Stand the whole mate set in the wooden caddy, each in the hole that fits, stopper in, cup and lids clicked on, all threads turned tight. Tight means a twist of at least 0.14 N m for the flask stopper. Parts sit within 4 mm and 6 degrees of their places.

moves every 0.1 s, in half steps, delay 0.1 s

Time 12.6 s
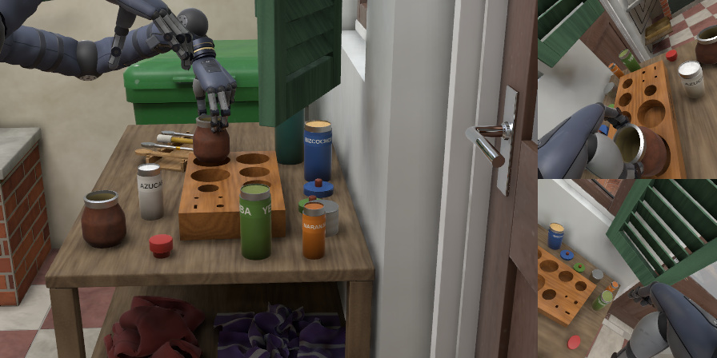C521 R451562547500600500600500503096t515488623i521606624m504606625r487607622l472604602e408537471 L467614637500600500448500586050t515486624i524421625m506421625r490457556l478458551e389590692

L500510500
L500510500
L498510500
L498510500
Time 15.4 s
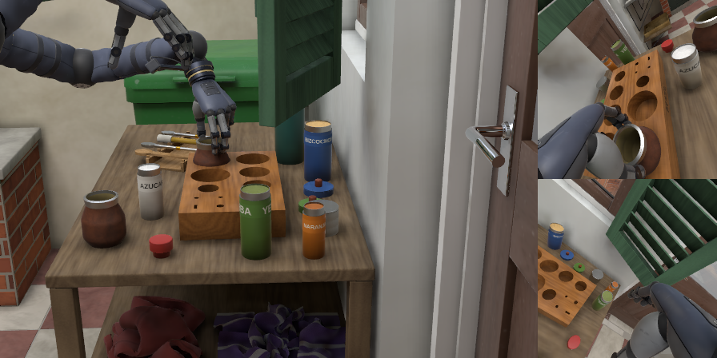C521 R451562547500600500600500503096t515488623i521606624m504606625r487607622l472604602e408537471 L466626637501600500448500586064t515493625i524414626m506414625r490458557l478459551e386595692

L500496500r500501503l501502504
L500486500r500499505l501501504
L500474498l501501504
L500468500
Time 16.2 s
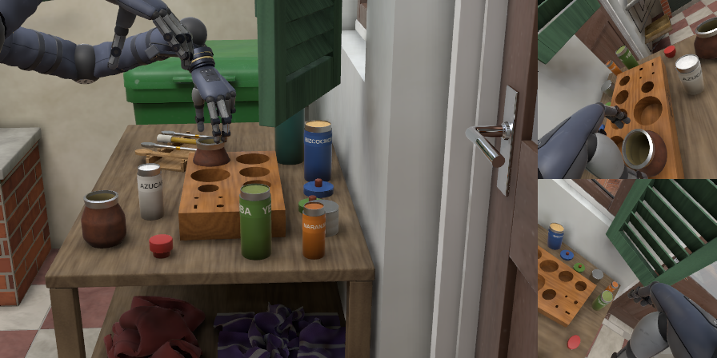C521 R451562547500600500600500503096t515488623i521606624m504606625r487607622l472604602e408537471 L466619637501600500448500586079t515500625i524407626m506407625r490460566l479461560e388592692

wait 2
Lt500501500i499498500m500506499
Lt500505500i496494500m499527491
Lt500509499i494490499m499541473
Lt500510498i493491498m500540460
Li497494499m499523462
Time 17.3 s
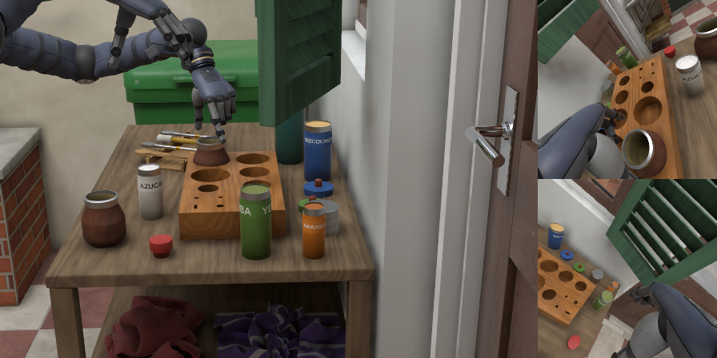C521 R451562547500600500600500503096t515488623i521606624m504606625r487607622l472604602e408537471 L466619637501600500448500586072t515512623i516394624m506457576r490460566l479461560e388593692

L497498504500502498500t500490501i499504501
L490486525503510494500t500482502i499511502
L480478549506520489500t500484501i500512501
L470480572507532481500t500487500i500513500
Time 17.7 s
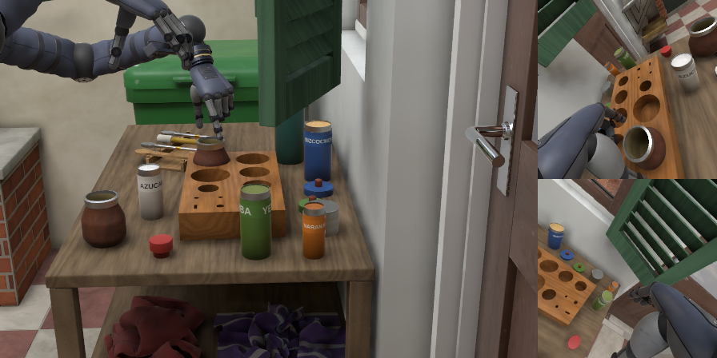C521 R451562547500600500600500503096t515488623i521606624m504606625r487607622l472604602e408537471 L465617641504600502453500588056t515500624i515402625m506456575r490460566l479461560e387592694

L461490589508540477500t500489500i500511500
L457502600508544475500t500488500i500512500
L458516605506544475500t500488500i500513500
L458530605502544474500t500490500i500512500
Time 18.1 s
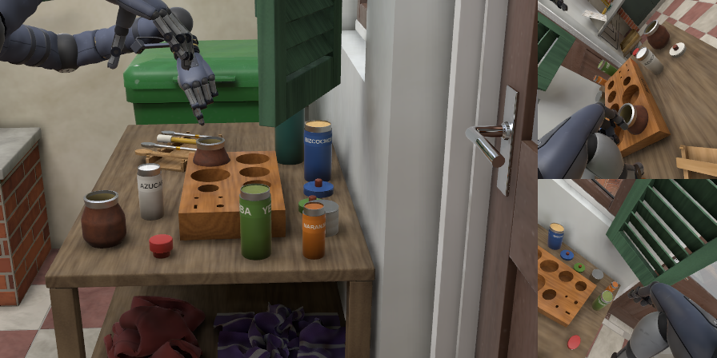C521 R451562547500600500600500503096t515488623i521606624m504606625r487607622l472604602e408537471 L457616661523597503482501598034t515485624i515418625m506456575r490460566l479461560e374588703

L458540605502546474500t500498500i500504500m500500499e437474528
L460548603500544476500t501485497i502516497m500500497r500500498l500500498
L461550597498542475500t500501500i500502500m499500500r500499500l501500500
L465550585497538479500t501486497i502516497m500500499r500500499l500500499
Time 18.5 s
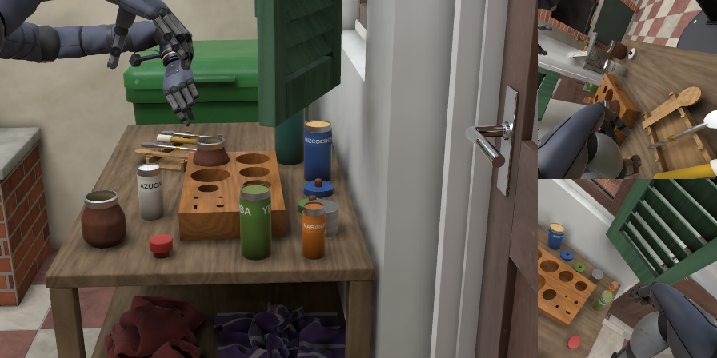C521 R451562547500600500600500503096t515488623i521606624m504606625r487607622l472604602e408537471 L449625683541591493515501599015t515474623i516432624m506456573r490460565l478461559e360583709

L474546571497532483500t500505501i499495501m500500502r500500501l500500501
L484540548498520488500t500504501i499496501
L490534525499512494500
L494518509500506498500
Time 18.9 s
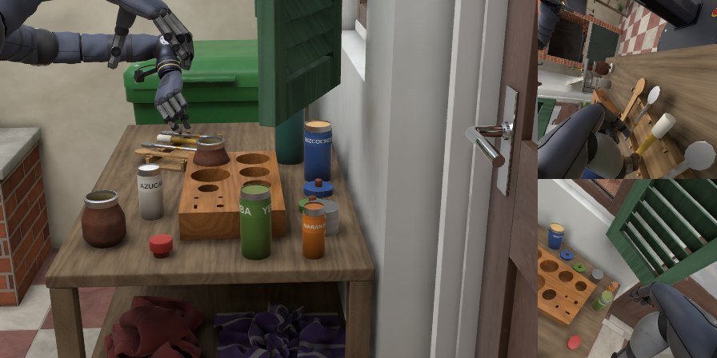C521 R451562548500600500600500503096t515488623i521606624m504606625r487607622l472604602e408537471 L444634696549585481534501594018t515476624i515430625m506456574r490460566l478461559e357585709

L500506502
hold
hold
L500506498t500495500i500505500
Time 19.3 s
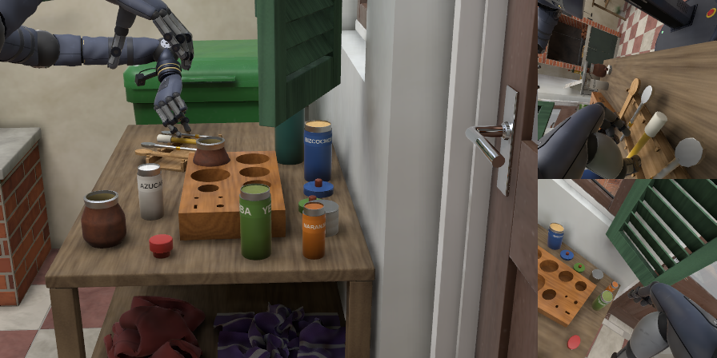C521 R451562547500600500600500503096t515488623i521606624m504606625r487607622l472604602e408537471 L443636697549585481536500593020t515477624i515429626m506456575r490460566l478461560e357586708

L499514496t500494500i500506500
L498518498t500494500i500506500
L500520498t500495500i500506500
L500520500t500496500i500506500
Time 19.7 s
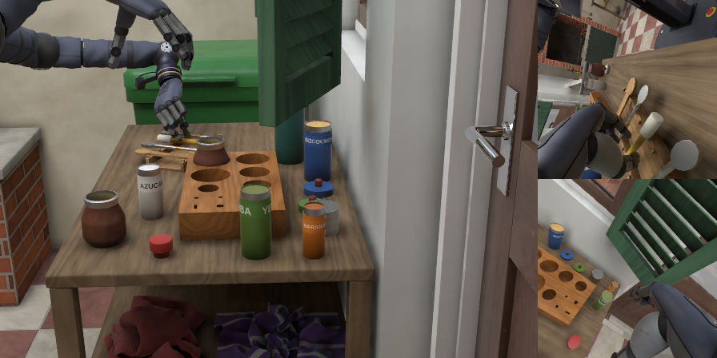C521 R451562547500600500600500503096t515488623i521606624m504606625r487607622l472604602e408537471 L443639697549585481536500593011t515472624i515435626m506456575r490460566l478461560e357587708

L500516500t500496500i501506500
L500508500t500496500i501506500
Lt500495500i501506500
Lt500495500i501506500
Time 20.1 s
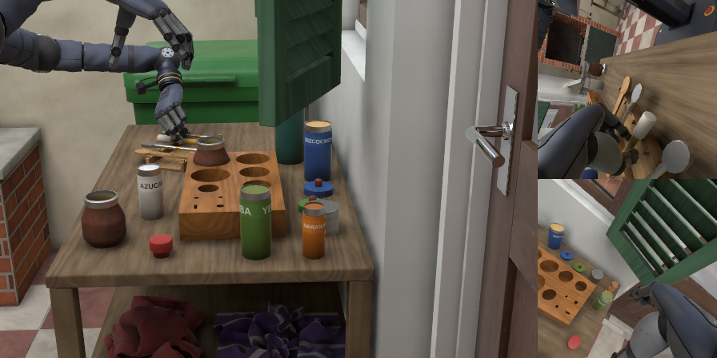C521 R451562547500600500600500503096t515488623i521606624m504606625r487607622l472604602e408537471 L443642697549585481536500593003t515467625i516442626m506456575r490460566l478461560e358589707

Lt500497499i500504498
Lt501493498i501508497m500500497r500500498l501500498
Lt501493497i501508496r500500497
Lt501491497i502509497m500500497l501500497
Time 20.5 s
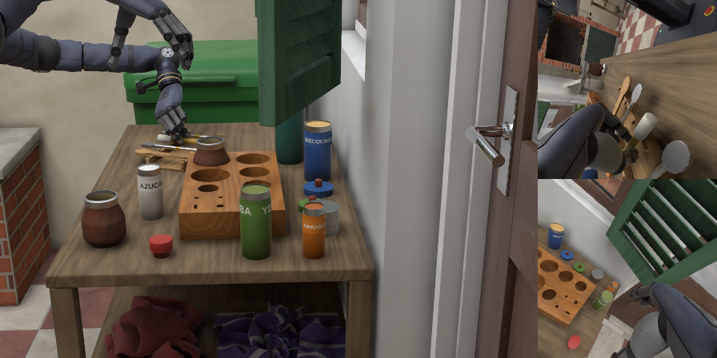C521 R451562547500600500600500503096t515488623i521606624m504606625r487607622l472604602e408537471 L443642697549585481536500593002t515466625i516443626m506456573r490460565l479461559e358589707

Lm500500497r500500497
Li501508498m500500497r500500497l500500497
hold
Lm500500497r500500497l500499498
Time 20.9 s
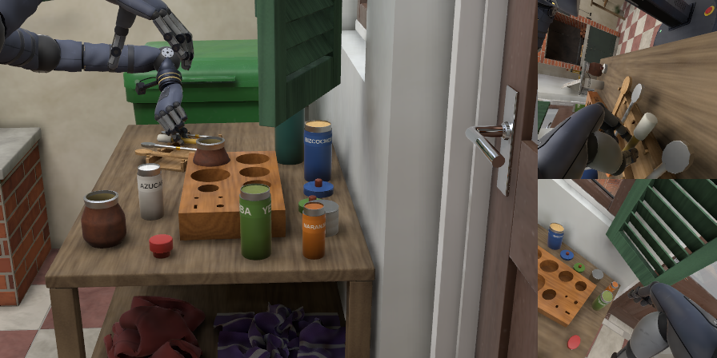C521 R451562547500600500600500503096t515488623i521606624m504606625r487607622l472604602e408537471 L443642697549585481536500593001t515466624i516443626m506456569r490460561l479461555e358589707

hold
Lm500500497r500499498l500499498
hold
L498496498
L501476492500500502500m500499498r499499499l500499499
L505454485501498506500
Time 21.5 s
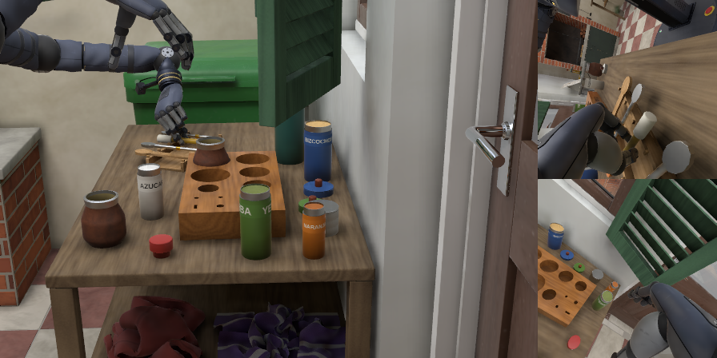C521 R451562548500600500600500503096t515488623i521606624m504606625r487607622l472604602e408537471 L443641696549585481536501593001t515466624i516444626m506456566r490459558l479460553e358588707

L510440467502494512500
L515436448503492519500
L520438428502488525500
L524440417501486531500
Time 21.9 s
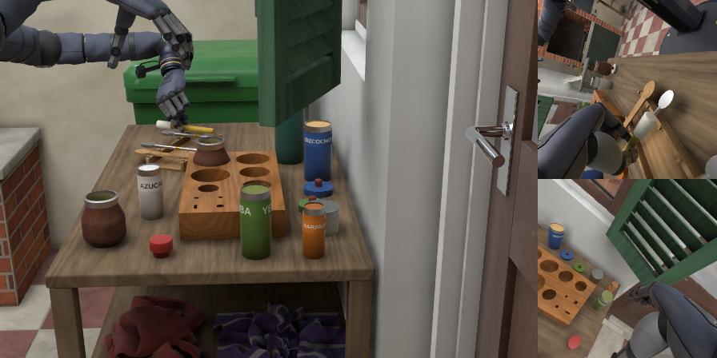C521 R451562547500600500600500503096t515488623i521606624m504606625r487607622l472604602e408537471 L445630690542589484532502595002t515466624i516444626m506455564r490459558l478459552e360586708

L524440415501486533500e558500481
L524440415499486532500
L525442413497484532500
L525446411497482532500
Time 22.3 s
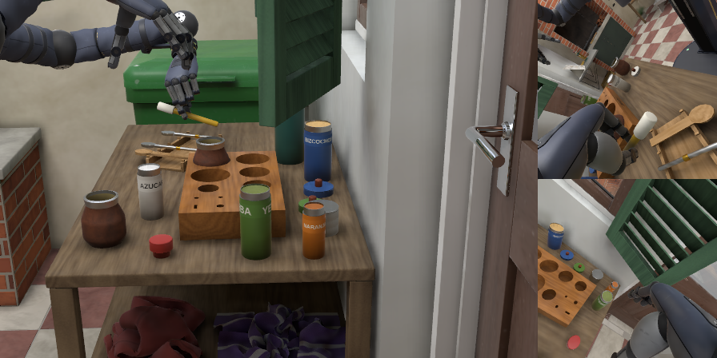C521 R451562547500600500600500503096t515488623i521606624m504606625r487607622l472604602e409537471 L450617671521597488521508597002t515466624i516444626m506455564r490459558l478459552e372586704

L527452409494482534500
L528460407494482534500
L528470405492480535500
L528478403490478537500
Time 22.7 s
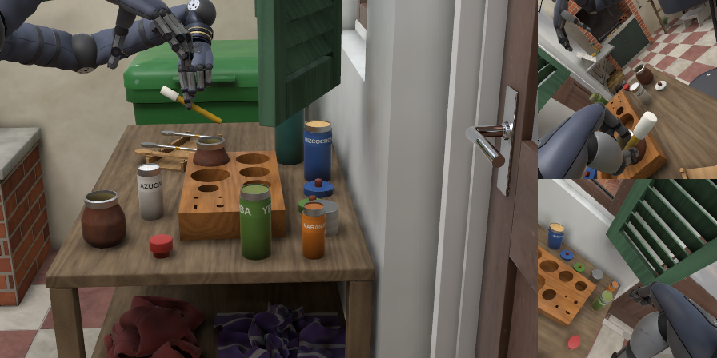C521 R451562547500600500600500503096t515488623i521606624m504606625r487607622l472604602e408537471 L455606651498599486505514599002t515466624i516444626m506455564r490459558l478459552e388587695

L529484401490478537500
L529488401488478535500e549502451
L529496401486476534500
L529502401486476534500
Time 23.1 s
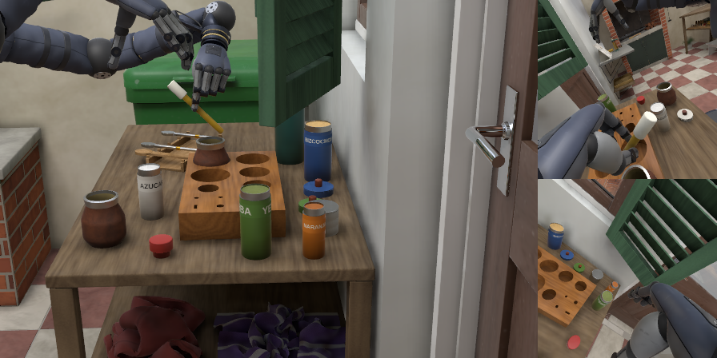C521 R451562547500600500600500503096t515488623i521606624m504606625r487607622l472604602e408537471 L461602626471592474481521596002t515466624i516444626m506455564r490458558l478459552e403588681

L526510403484476534500
L526516403484474534500
L526522403482474534500
L524522403483474532500
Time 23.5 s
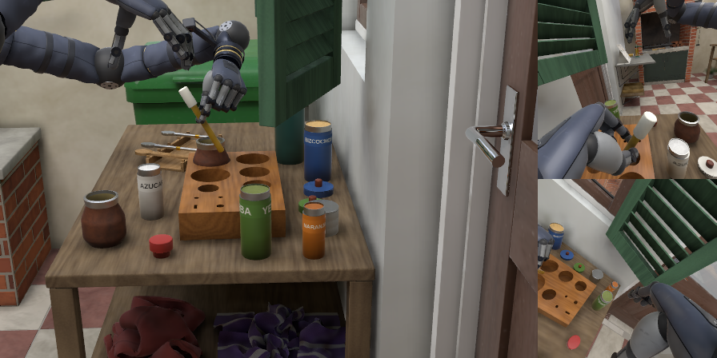C521 R451562547500600500600500503096t515488623i521606624m504606625r487607622l472604602e408537471 L466603607456580459460523589002t515466624i516444626m506455564r490458558l478459552e408592671

L524522405481472529500e507530457
L523522411481472529500
L519524424484476524500
L514530441487482518500
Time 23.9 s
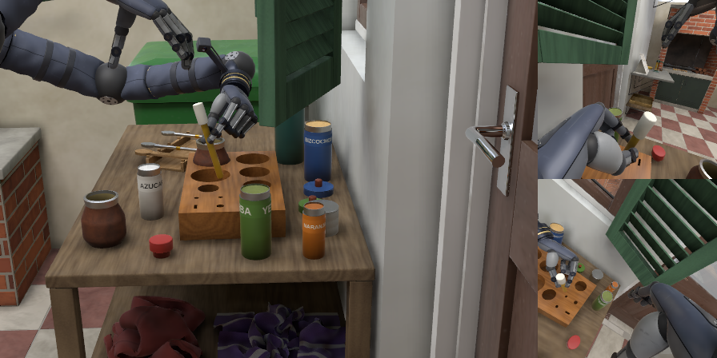C521 R451562547500600500600500503096t515488623i521606624m504606625r487607622l472604602e408537471 L471607585449561440438522575002t515466624i516444626m506455564r490458558l478459552e410598661

L510530465492488511500
L505528483495494505500
L501518494
hold
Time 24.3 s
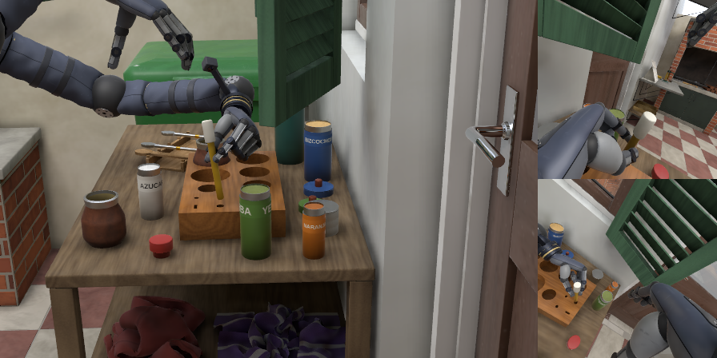C521 R451562547500600500600500503096t515488623i521606624m504606625r487607622l472604602e408537471 L473614575449551431429521568002t515466624i516444626m506455564r490458558l478459552e409604655

hold
L500498500
L498498498498500498500
L498500498
L498504498
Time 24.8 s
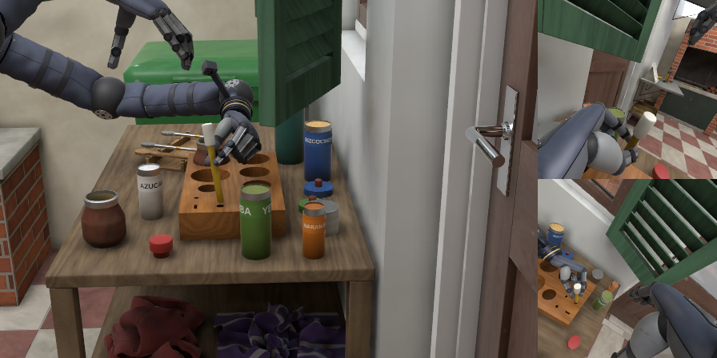C521 R451562547500600500600500503096t515488623i521606624m504606625r487607622l472604602e408537471 L473614575449551431429522567002t515466624i516444626m506455564r490458558l478459552e409604654

L500506500
L500506500
L500506500
L498506502
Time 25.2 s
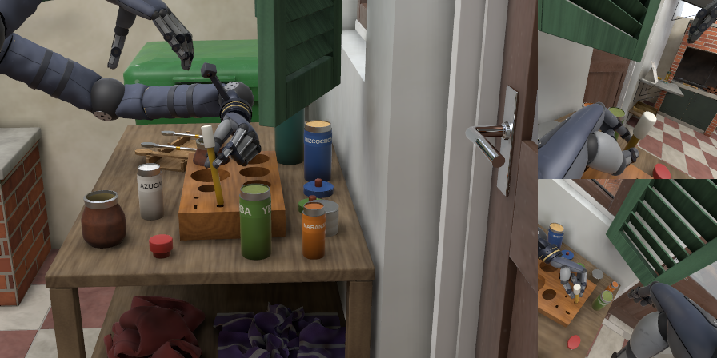C521 R451562547500600500600500503096t515488623i521606624m504606625r487607622l472604602e408537471 L473615575450551430430522567002t515466624i516444626m506455564r490458558l478459552e409605654

L495504505
L493502507500500502500
L495504503501500504500
L502506498505500505500
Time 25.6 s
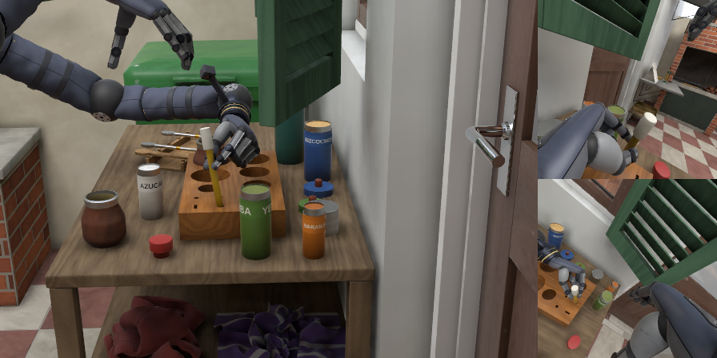C521 R451562547500600500600500503096t515488623i521606624m504606625r487607622l472604602e408537471 L472616575449551430429522567002t515466624i516444626m506455564r490458558l478459552e408606655

L510504491511500510500
L514504486516500515500
L515506484517500517500
L514504486516500515500
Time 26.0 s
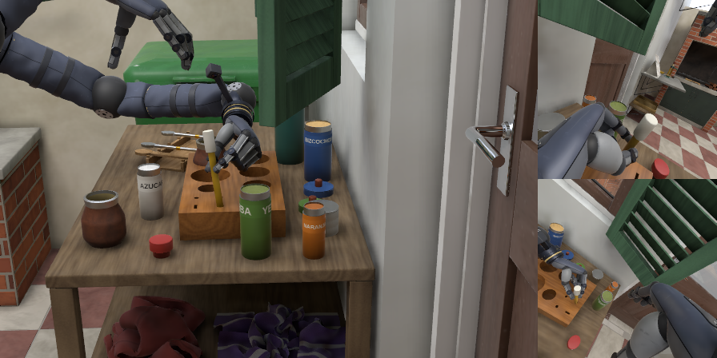C521 R451562547500600500600500503096t515488623i521606624m504606625r487607622l472604602e408537471 L474617574445552434428511569002t515466624i516444626m506455564r490458558l478459552e411602652

L510502491509500508500
hold
hold
hold
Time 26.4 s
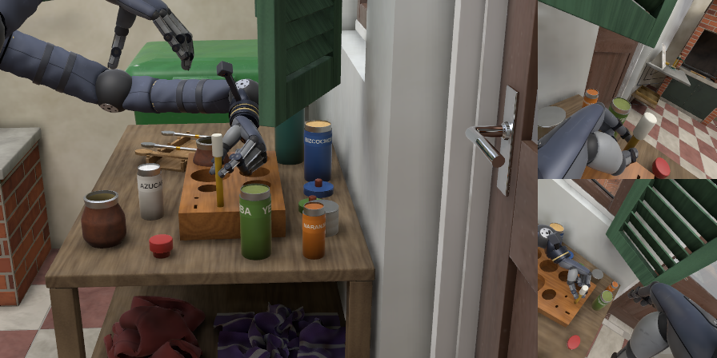C521 R451562547500600500600500503096t515488623i521606624m504606625r487607622l472604602e408537471 L476618572442552438428501569002t515466624i516444626m506455564r490458558l478459552e414599649

L500508500
L500516500502500502500
L498520500
L500520500
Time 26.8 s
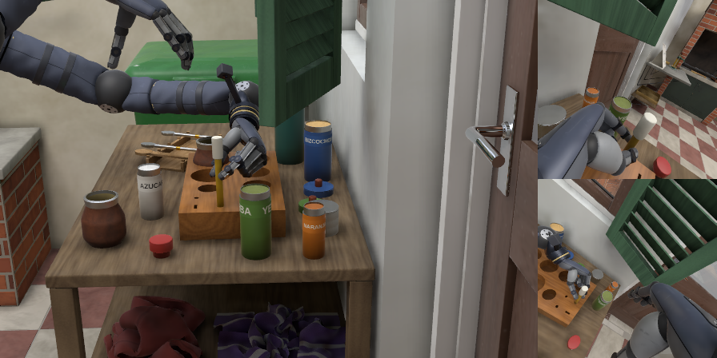C521 R451562547500600500600500503096t515488623i521606624m504606625r487607622l472604602e408537471 L476620572441552438428501569002t515466624i516444626m506455564r490458558l478459552e414599648

L500520500
L500520498
L500520498502500502500
L500516500
